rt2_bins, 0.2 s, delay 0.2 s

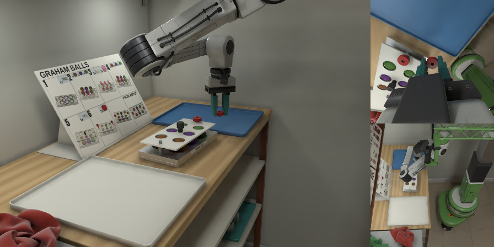R 506 -162 91, 0 0 -100, -79 -61 0, 28. Base. Camera 128 958 448, 39 -86 -32, -91 -41 -1

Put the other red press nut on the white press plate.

0 134 147 133 130 127 198 255 128 128 128
